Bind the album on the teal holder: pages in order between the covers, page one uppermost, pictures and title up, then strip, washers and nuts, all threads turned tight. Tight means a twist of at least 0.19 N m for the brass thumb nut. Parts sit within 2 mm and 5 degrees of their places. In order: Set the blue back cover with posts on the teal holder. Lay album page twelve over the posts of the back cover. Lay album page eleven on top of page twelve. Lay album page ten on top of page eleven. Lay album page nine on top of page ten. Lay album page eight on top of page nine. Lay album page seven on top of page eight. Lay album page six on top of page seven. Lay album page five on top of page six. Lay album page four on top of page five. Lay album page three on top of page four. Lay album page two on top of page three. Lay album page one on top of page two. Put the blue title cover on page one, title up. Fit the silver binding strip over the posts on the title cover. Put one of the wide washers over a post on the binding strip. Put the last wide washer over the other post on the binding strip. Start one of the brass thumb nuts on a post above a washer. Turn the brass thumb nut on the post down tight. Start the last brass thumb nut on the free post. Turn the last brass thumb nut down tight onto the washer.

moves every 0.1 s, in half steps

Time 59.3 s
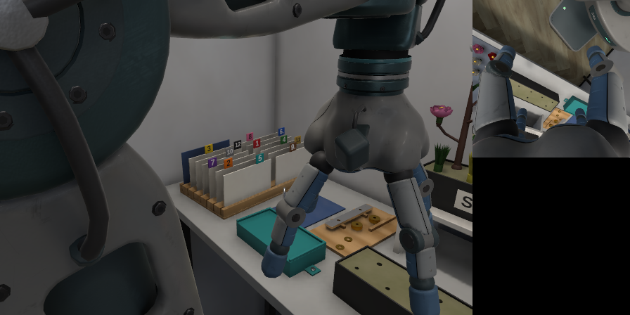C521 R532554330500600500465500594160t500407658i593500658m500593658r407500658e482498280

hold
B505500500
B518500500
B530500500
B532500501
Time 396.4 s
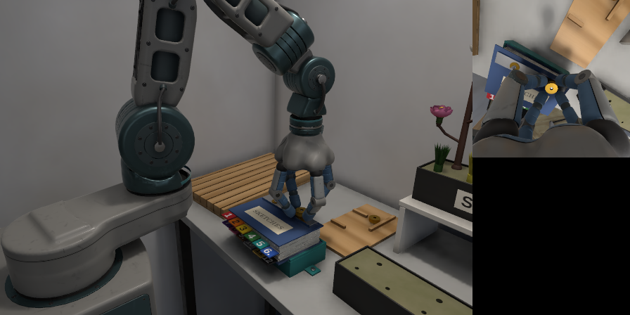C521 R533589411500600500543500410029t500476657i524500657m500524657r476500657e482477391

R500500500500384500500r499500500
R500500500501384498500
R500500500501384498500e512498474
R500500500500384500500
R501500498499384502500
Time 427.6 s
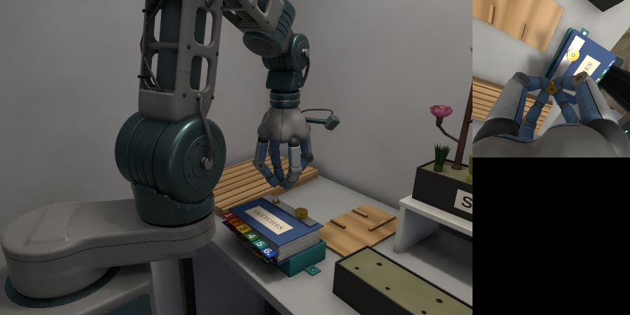C521 R524580427501600500405501470019t500482657i519500657m500520657r481500657e489477377

R474500497499488502500
R488500501
hold
hold
hold
Rt500513494i479501488r522501488
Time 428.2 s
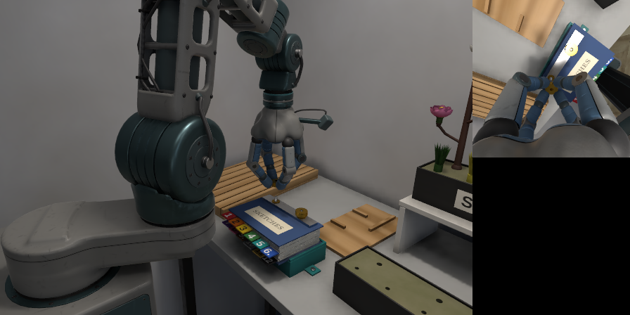C521 R522580427500600500406500466019t500482657i519500657m500520657r481500657e487477376

Ri479501488r522501488
Ri479501488r522501488
Ri479501488r522501488
Ri479501488r522501488
Ri479501488r522501488
Ri479501488r522501488
R500504500i479501488r522501488
R500510500i479502488r522502488
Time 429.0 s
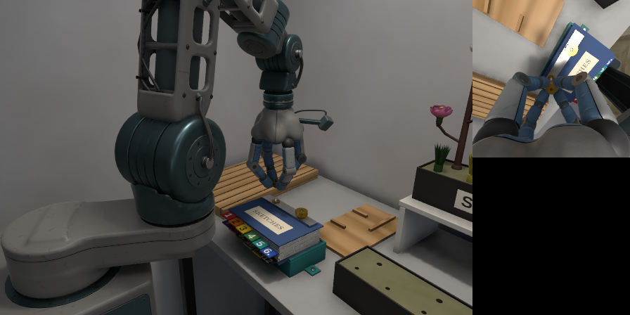C521 R522581427500600500406500466019t500482657i519500657m500520657r481500657e488477377

R499512502i479502488r522502488
R497510501i479502488r522502488
R497510501i479502488r522502488
R499510502i479502488r522502488
R499512502i479502488r522502488
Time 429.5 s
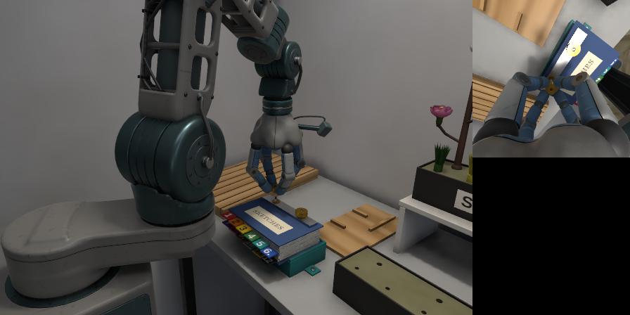C521 R522584427500600500406500466019t500482657i519500657m500520657r481500657e488477378

R500512500i479502488r522502488
R500508500502500501500i479502488r522502488
R500506500i479502488r522502488
R500508500i479502488r522502488
R500512500i479502488r522502488
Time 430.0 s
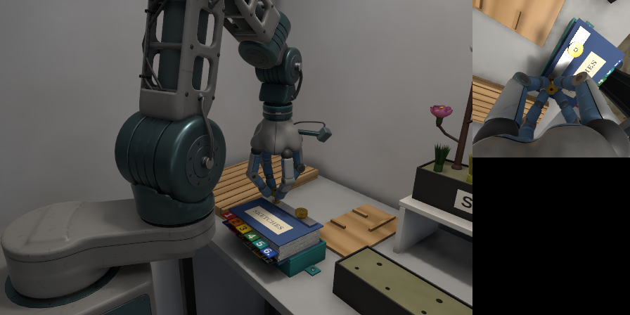C521 R522587427500600500406500466019t500482657i519500657m500520657r481500657e489478379

R500512500i479502488r522502488
R500498500i479502488r522502488
Ri479502488r522502488
Ri479502488r522502488
Ri479502488r522502488
Ri479502488r522502488
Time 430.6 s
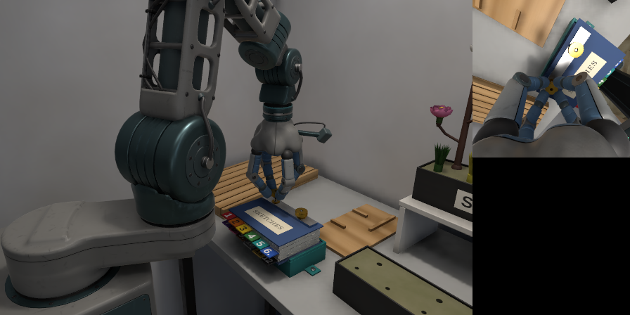C521 R522587427500600500406500466019t500482657i519500657m500520657r481500657e490478380

Ri479502488r522502488
Ri479502488r522502488
R500502500i479502488r522502488
R501502498i479502488r522502488
Rt500513494i479502488r522502488
R500500500i479502488r522502488
R499502502i479502488r522502488
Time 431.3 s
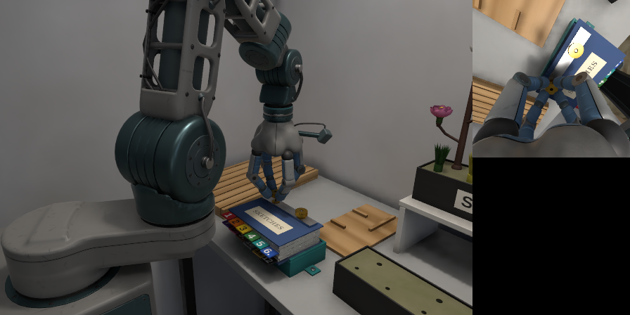C521 R522587427500600500406500466019t500482657i519500657m500520657r481500657e490478380

Ri479502488r522502488
Ri479502488r522502488
R499500502i478502488r522502488
R497500501i478502488r522502488
Ri478502488r522502488
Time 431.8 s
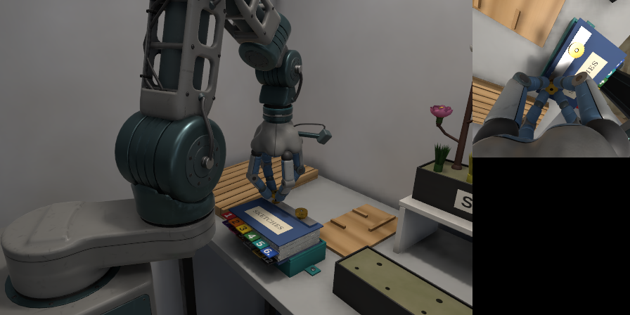C521 R522587427500600500406500466019t500482657i519500657m500520657r481500657e490478380

R498500499i478502488r522502488
R499502497i478502488r522502488
Ri478502488r522502488
R501500498i479502488r522502488
R502500501i479502488r522502488
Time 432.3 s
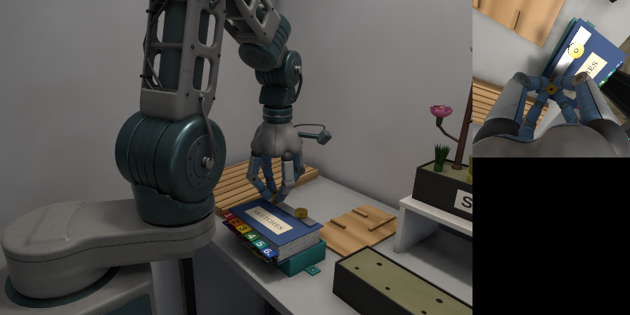C521 R522588427500600500406500466019t500482657i519500657m500520657r481500657e490478380

Ri478502488r522502488
R501500503i478502488r522502488
R501500503i478502488r522502488
R499500502i478502488r522502488
R496500503i478502488r522502488
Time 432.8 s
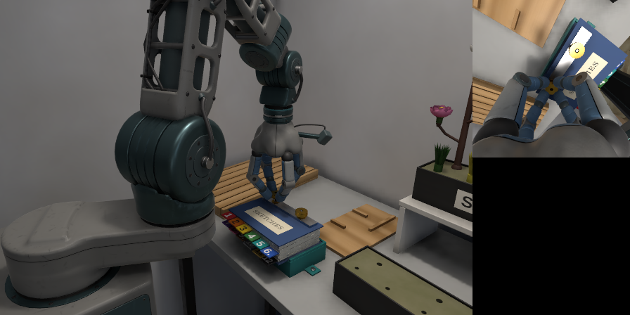C521 R522588427500600500406500466019t500482657i519500657m500520657r481500657e490478380

R497502501i478502488r522502488
R500502500i478502488r522502488
Ri478502488r522502488
Ri478502488r522502488
Ri478502488r522502488
Ri478502488r522502488
Ri478502487r522502487
R500504500i478502487r522502487
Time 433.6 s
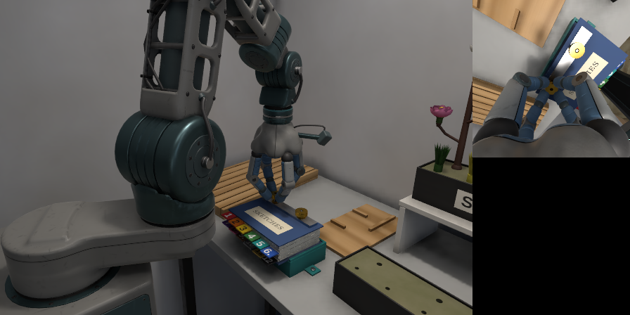C521 R522588427500600500406500466019t500482657i519500657m500520657r481500657e490478380

R500508500i478502488r522502488
R500508500i478502488r522502488
R500500500i478502488r522502488
Ri478502487r522502487
Ri478502487r522502487
Ri478502487r522502487
Ri478502488r522502488
Ri478502488r522502488
R499500502500502500500t500514493i476502486m500476487r524502486
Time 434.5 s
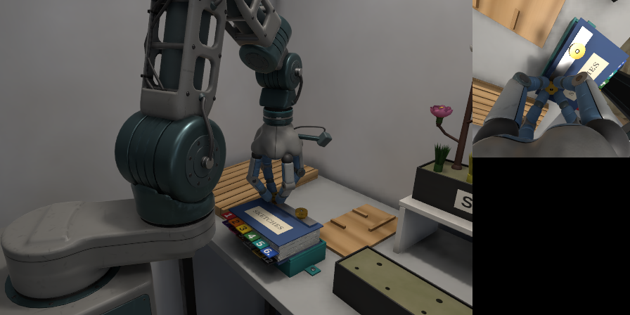C521 R522589427500600500406500466019t500482657i519500657m500520657r481500657e490478381

R499500502500538500500t500517491i472502483m500472483r528502483
R499500502500582500500i472502482r528502482
R499500502500606500500i472502482r528502482
R499500502500612500500i472502482r528502482
R499500502500612500500i472502482r528502483
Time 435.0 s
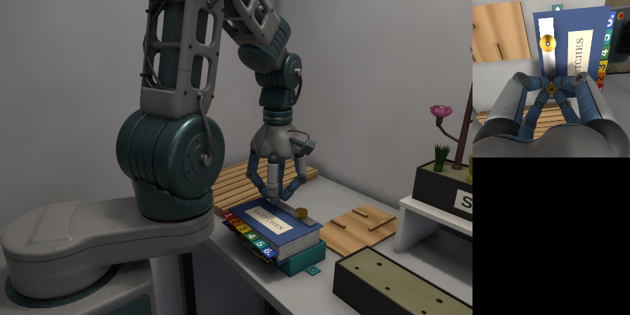C521 R522589427500600500406500535018t500482657i519500657m500519657r482500657e489478382

R499500502500612500500i472502482r528502483
R499500502499614502500i472502482r528502483
R499500502499614502500i472502482r528502482
R499500502500612500500i472502482r528502482
R499500502500612500500i472502482r528502482
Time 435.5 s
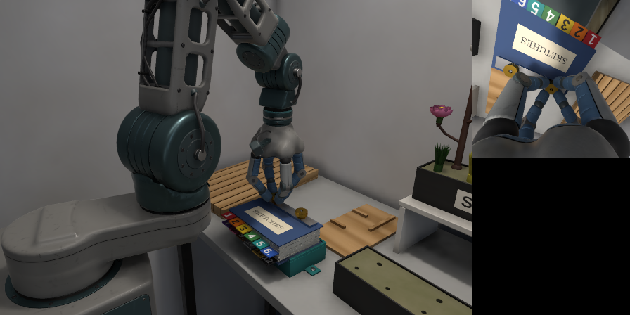C521 R522589427500600500483500599018t500482657i519500657m500519657r482500657e486477385

R499500502500614500500i472502482r528502482
R499500502500614500500i472502482r528502482
R501500503500612500500i472502482r528502482
R501500503500612500500i472502482r528502482
R501500503500614500500i472502482r528502482
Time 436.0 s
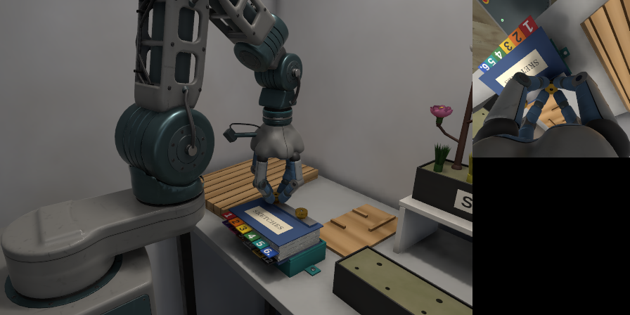C521 R522589427500600500577500564018t500482657i519500657m500519657r481500657e483477388

R501500503500614500500i472502482r528502482
R501500503500612500500i472502482r528502482
R501500503500612500500i472502482r528502482
R501500503500614500500i472502482r528502482
R502500501501614498500i472502482r528502482
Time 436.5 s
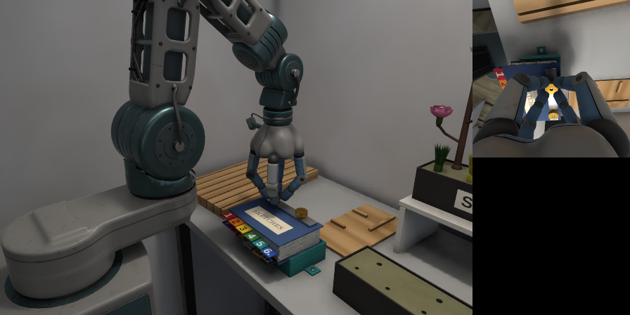C521 R522589427499600500594501465018t500482657i518500657m500519657r481500657e480477393

R500500500501612498500i472502482r528502482
R500500500500612500500i472502482r528502482
R500500500500612500500i472502482r528502482
R500500500498612499500i472502482r528502482
R500500500500612500500i472502482r528502482
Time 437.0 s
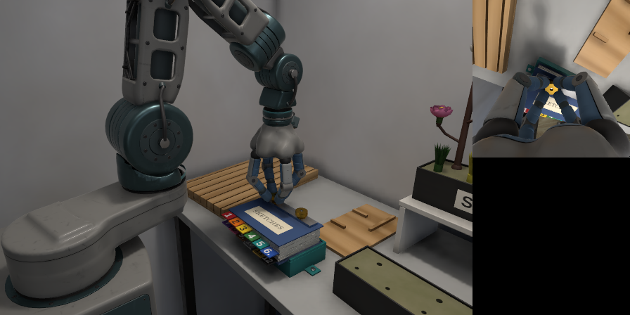C521 R522589427500600500517500402018t500482657i519500657m500519657r481500657e476477397

R500500500500614500500i472502482r528502482
R500500500500614500500i472502482r528502482
R499500502498610499500i472502482r528502482
R499500502500588500500i472502482r528502482
R500500500500562500500i472502482r528502482
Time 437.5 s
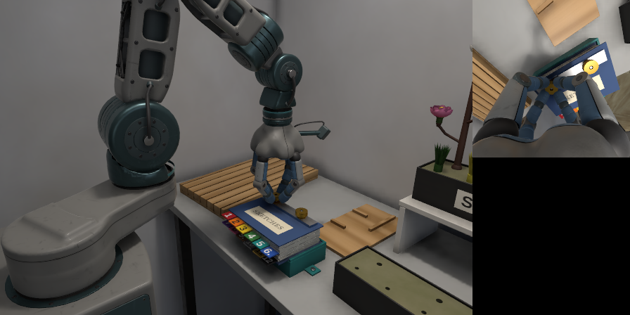C521 R522589427500600500428500431018t500482657i519500657m500519657r482500657e474477401

R498500499500534500500i472502482r528502483
Ri472502482r528502483
Ri472502482r528502483
Ri472502482r528502482
Rt500515492i476502485m500476486r524502485
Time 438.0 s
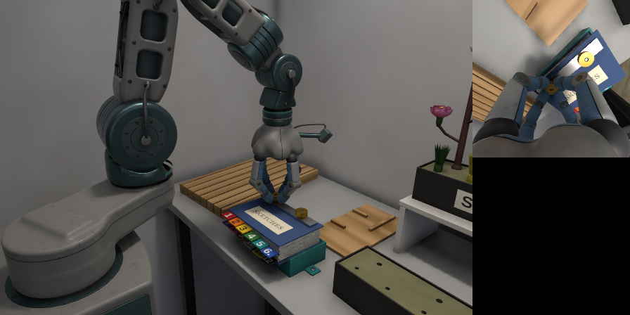C521 R522589427500600500418500443018t500482657i519500657m500519657r482500657e473477401

R500500500499494502500t500506497i489501495m500490495r511501495
R499500502500484500500t500499500i501500500m500501500r499500500
R500500500500450500500t500497500i503500500m500503500r497500500
R500500500500410500500t500495500i504500500m500504500r495500500
R500500500500390500500t500497500
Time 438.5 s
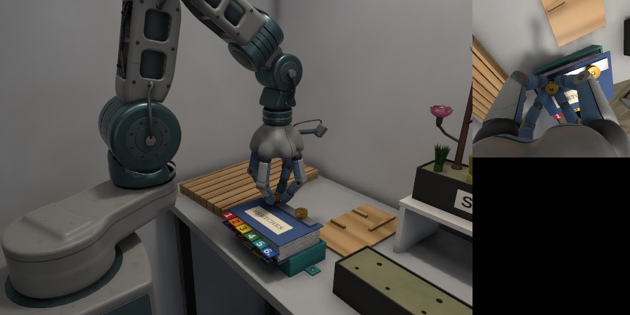C521 R522589427500600500454500411026t500478657i523500657m500523657r478500657e474477400

R500500500500386500500t500498500m500501500r498500500
R500500500500384500500t500498500r499500500
R500500500500384500500i501500500m500501500r499500500
R500500500502384501500
R500500500502384501500
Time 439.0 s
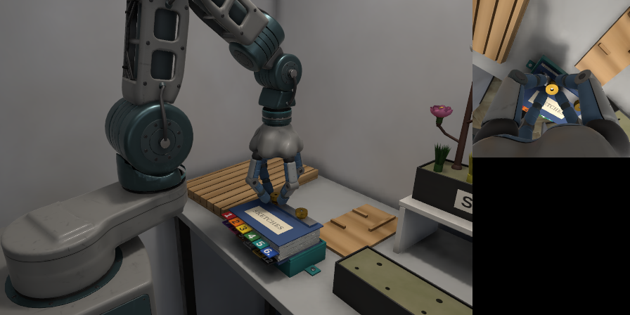C521 R521589427500600500556500417030t500475657i524500657m500524657r476500657e477477397

R503500499500384500500
R500500500500384500500
R500500500500384500500
R500500500500384500500
R500500500500384500500
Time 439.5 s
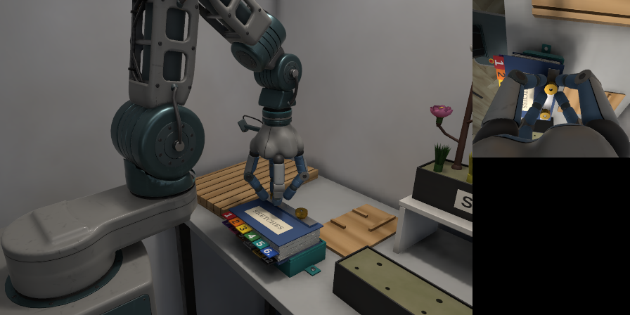C521 R522589427500600500599500510031t500475657i524500657m500525657r476500657e480476392

R500500500500384500500
R500500500500384500500
R500500500499384502500
R500500500499384502500
R500500500500386500500
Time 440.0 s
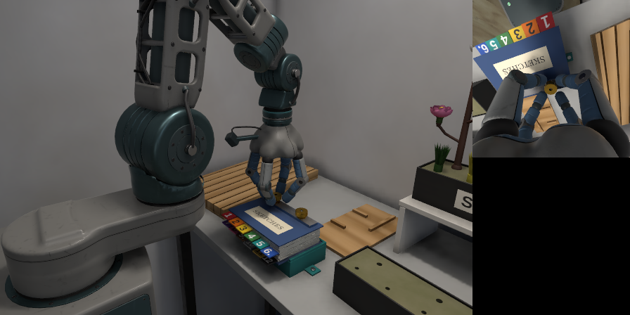C521 R522589427500600500538500593031t500475657i524500657m500525657r475500657e484477388

R500500500502386501500
R500500500502384501500
R500500500500384500500
R500500500500384500500
R500498500500384500500
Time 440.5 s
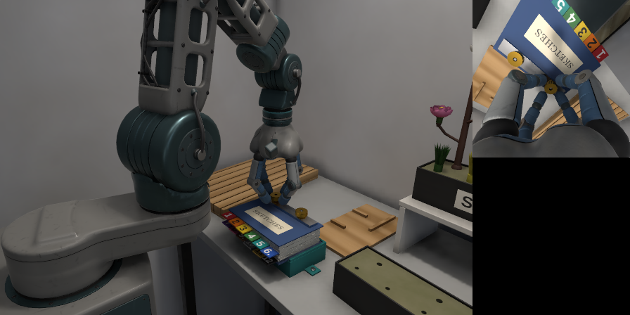C521 R522589427500600500437500577031t500475657i524500657m500525657r475500657e487477385

R501498498500384500500
R500500500500384500500
R500500500500384500500
R500500500502384501500
R500500500502388501500
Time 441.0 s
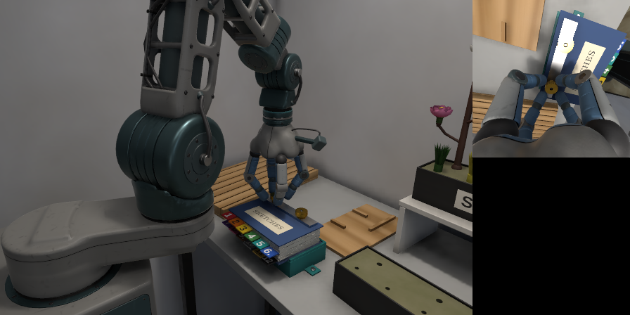C521 R522589427499600500402499481031t500475657i524500657m500525657r475500657e490478382

R500500500501424498500
R500500500501468498500
hold
hold
R500500500500530500500t500503500i497500500m500498500r503500500
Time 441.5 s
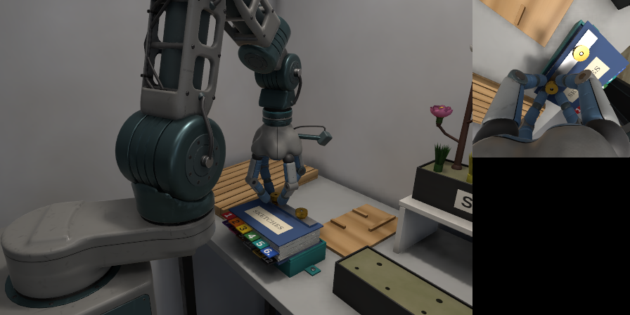C521 R522589427500600500408500460030t500475657i524500657m500525657r476500657e490478381

R500500500500562500500t500505500i496500500m500491500r504500500
R500500500500588500500i496500500r504500500
R500500500499604502500t500505500i496500500m500496500r504500500
R500500500500610500500t500500499i501500500m500502500r504500500
R500500500500612500500t500499500i501500500r504500500
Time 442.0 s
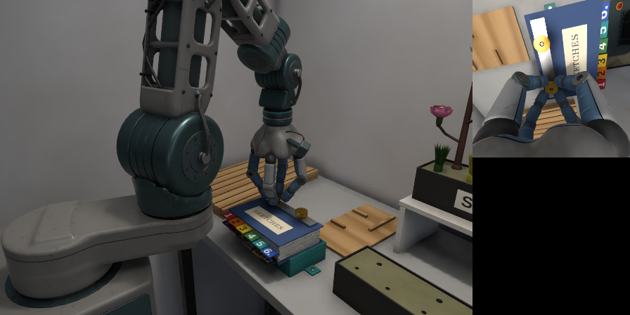C521 R522589427500600500411500545023t500479657i522500658m500521658r480500658e488477383

R500500500500612500500t500505498i493500497m500491497r505500498
R500500500499612502500t500513495i481500491m500480491r516500492
R498500499499612502500t500520490i472500484m500471484r526500484
R500500500500614500500t500520489i471500483m500470482r528500482
R500500500500614500500m500471482
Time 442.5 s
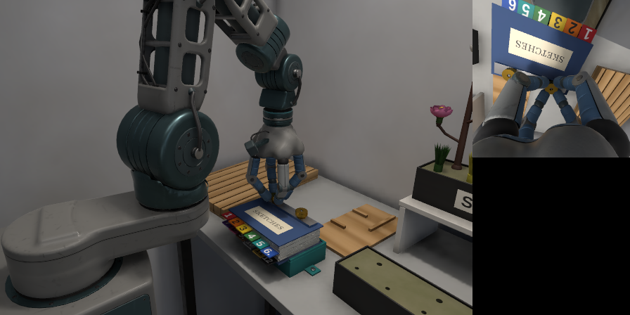C521 R522589427500600500495500600018t500481657i519500657m500518657r482500657e486477386

R499500502500612500500i473500484
R499500502500612500500
R499500502500612500500
R499500502499612502500
R499500502499612502500
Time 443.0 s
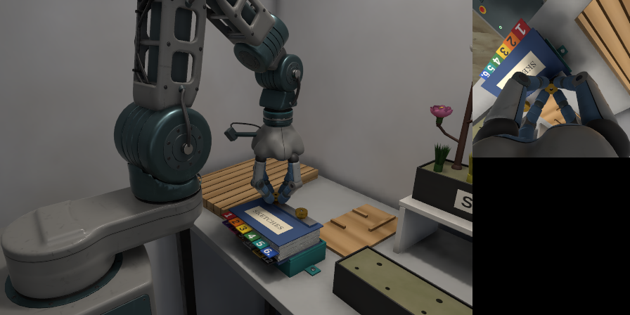C521 R522589427499600500584500554018t500481657i519500657m500518657r482500657e483477390

R499500502500612500500
R499500502500612500500
R499500502500612500500
R499500502500612500500
R499500502500612500500
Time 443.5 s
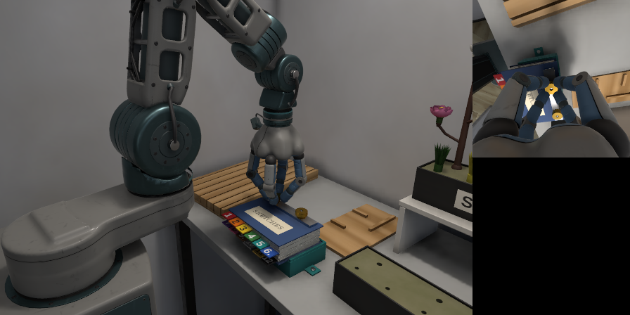C521 R522589427500600500589500455018t500481657i519500657m500518657r482500657e479476394

R501500503500612500500
R501500503500612500500
R501500503500612500500
R501500503500612500500
R501500503500612500500
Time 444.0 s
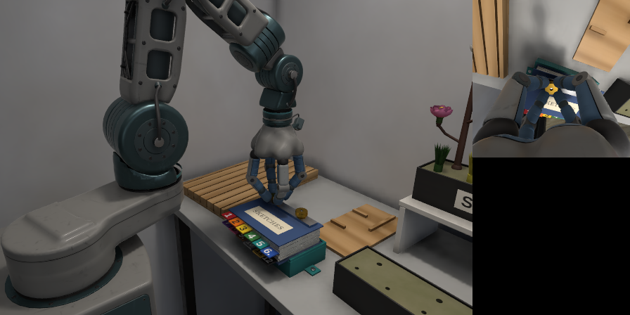C521 R522589427500600500506500400018t500481657i519500657m500518657r482500657e476477398

R501500503500612500500
R501500503500610500500
R501500503500602500500
R502500501500588500500
R502500501500552500500
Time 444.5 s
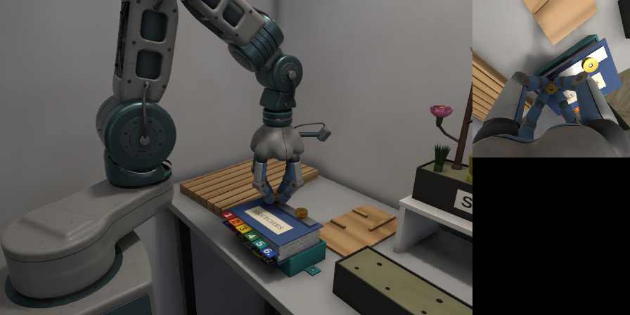C521 R522589427500600500425500434018t500481657i519500657m500518657r482500657e473477401

R502500501498518499500
hold
hold
R502500501500492500500t500514493i479499489m499477487r521499488
R500500500502478501500t500505498i493500497m500492496r507500496
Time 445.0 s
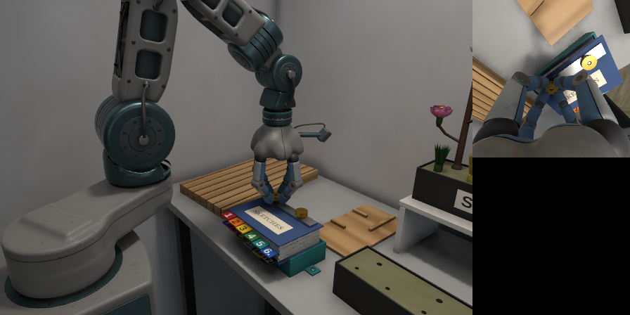C521 R522589427500600500426499433018t500481657i519500657m500518657r482500657e473477402

R500500500502440501500t500499500i501500500m500501500r499500500
R502500501500404500500t500497500i503500500m500503500r497500500
R500500500500388500500t500496500i504500500m500504500r496500500
R500500500500384500500
R500500500502384501500
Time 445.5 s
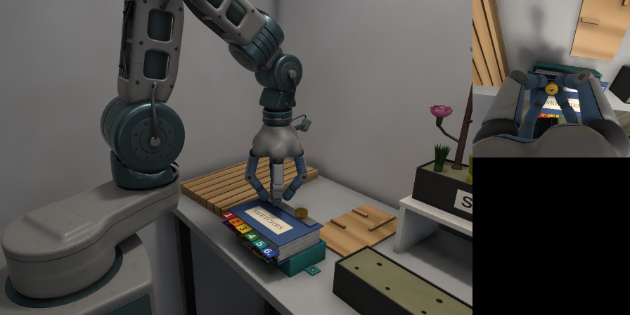C521 R522589427500600500508500400027t500477657i524500657m500523658r477500657e475477399

R500500500502384501500t500499500m500502500r498500500
R500500500500384500500t500499500
R500500500500384500500i501500500r498500500
R500500500500384500500
R501500498502384501500t500499500
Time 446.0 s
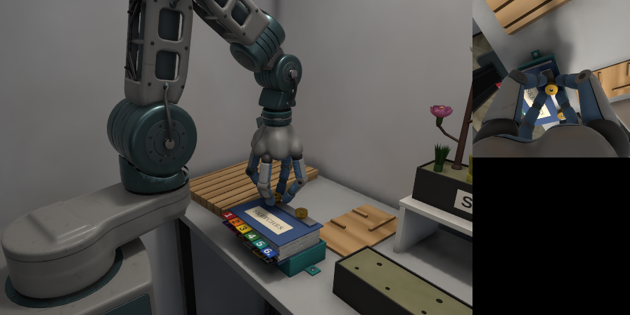C521 R522589427500600500592500460030t500476657i525500657m500525658r475500657e478477396

R501500498502384501500
R500500500500384500500
R500500500500384500500
R500500500500386500500e519500478
R501500498500386500500
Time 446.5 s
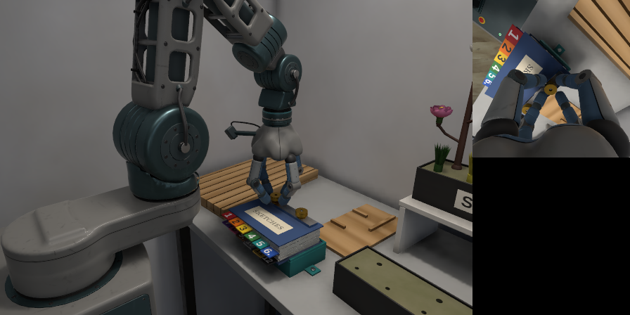C521 R522589427500600500579500561031t500475657i525500657m500525658r475500657e482477391

R501500498500384500500
R499500502500384500500
R499500502500384500500
R500500500500384500500
R501498498500384500500
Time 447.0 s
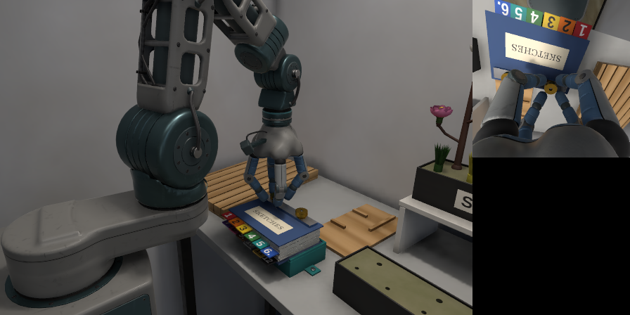C521 R522589427500600500483500599031t500475657i525500657m500525658r475500657e485477387

R500500500500384500500
R500500500500384500500
R500500500500384500500
R500500500500386500500
R500500500500386500500
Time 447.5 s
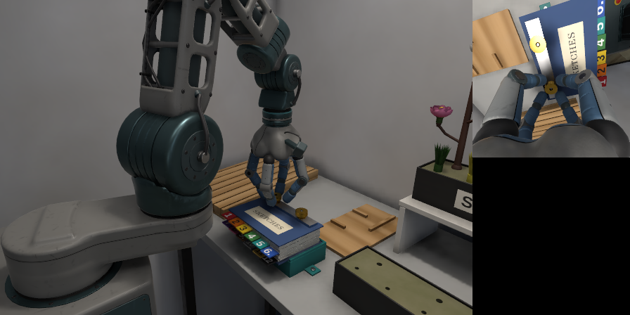C521 R522589427500600500405500532031t500475657i525500657m500525658r475500657e488477384

R500498500500384500500
R501500498500384500500
R500500500500392500500
R500500500500432500500
R500500500500474500500
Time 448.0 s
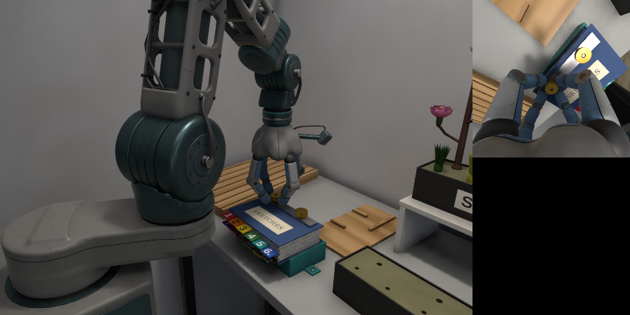C521 R522589427500600500413500450031t500475657i525500657m500525658r475500657e490478382

hold
hold
R500500500502530501500t500505500i495500500m500495500r505500500
R500500500500562500500t500510500r510500500
R500500500500588500500t500504500m500494500r504500500
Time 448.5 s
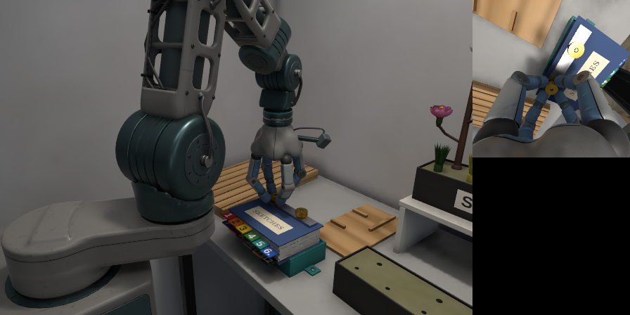C521 R522589427500600500403500478022t500480658i522500658m500522658r480500658e490478382

R500500500500604500500t500502500i495500500m500497500r505500500
R498500499500612500500t500504497i492500496m500492496r505500497
R498500499500612500500t500512494i482500491m500482490r517500491
R500500500500612500500t500519490i473500484m500473484r527500484
R499498502500612500500t500519489i473500483m500472483r528500482
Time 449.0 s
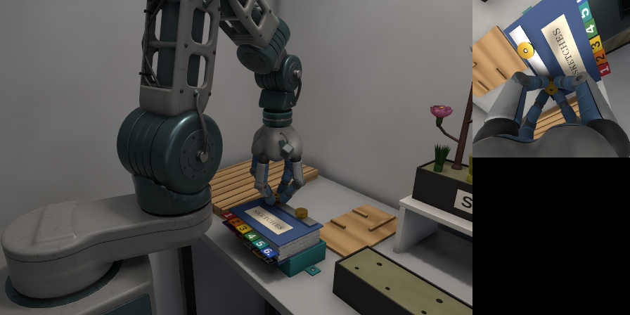C521 R522590427500600500431500572018t500482657i519500657m500519657r482500657e488477384

R499498502499612502500i473500483r527500483
R499498502499612502500
R499498502500612500500t500518490
R499498502500612500500
R499498502500612500500
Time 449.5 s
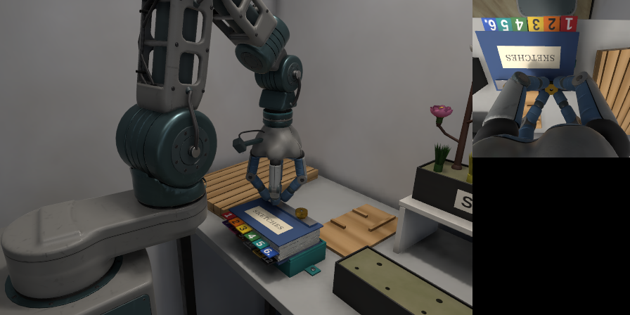C521 R522590427500600500527500596018t500482656i519500657m500519657r482500657e485477387

R499498502500612500500
R499498502500612500500
R499498502500612500500
R499498502500612500500
R499498502500612500500
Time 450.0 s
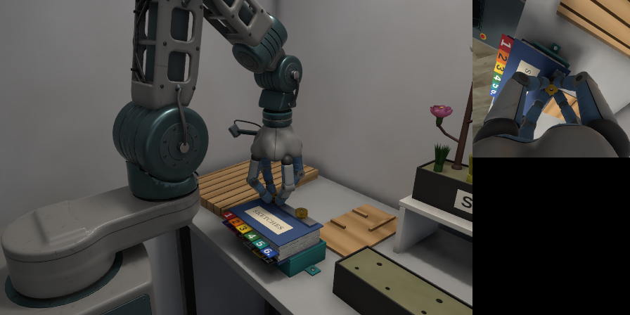C521 R522590427500600500597500525018t500482656i519500657m500519657r482500657e481477391

R501498503500614500500
R501498503500614500500
R501498503500612500500
R501498503500612500500
R499498502500612500500
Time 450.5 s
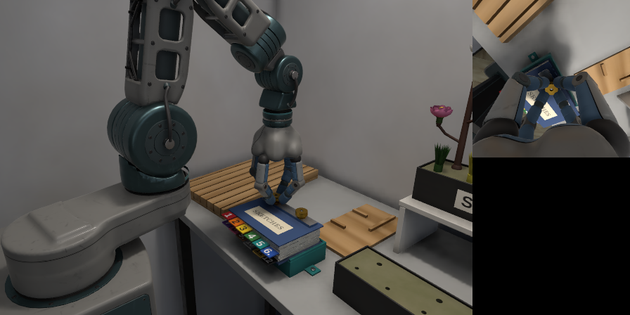C521 R522590427500600500570500428018t500482656i519500657m500519657r482500657e478477396

R499498502500612500500
R501498503500612500500
R501498503500612500500
R500498500501612498500
R500498500501612498500i473499484r527499483
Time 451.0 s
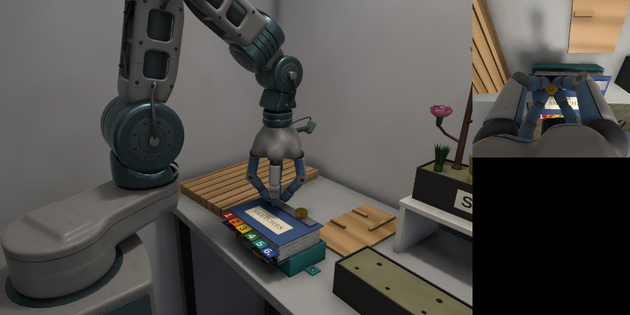C521 R522590427500600500473500404018t500482656i519500657m500519657r482500657e475477400

R500498500500612500500
R500498500500604500500t500518491i473499483r527499483
R500498500500566500500
Ri473499483r527499483
Ri473499483r527499482
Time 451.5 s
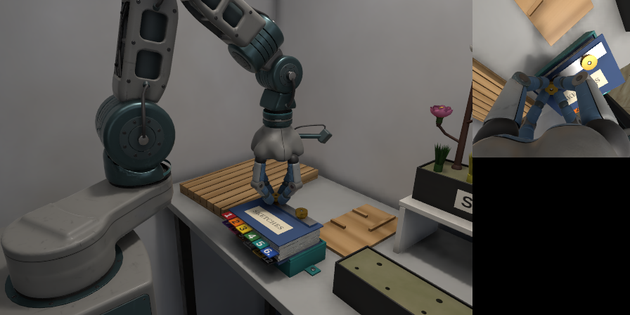C521 R522590427500600501423500436018t500482657i519500657m500519657r482500657e473477402

Ri473499483r527499482
Ri473499483r527499483
Ri473499483r527499483
R500496500i473499483r527499483
Ri473498483r527498483
Ri473498483r527498483
Ri473498483r527498483
Ri473498483r527498483
Ri473498483r527498483
R500498500500496500500t500509496i486499493m500485493r514499493
R500498500500490500500t500499500i500500499m500499500r501500500
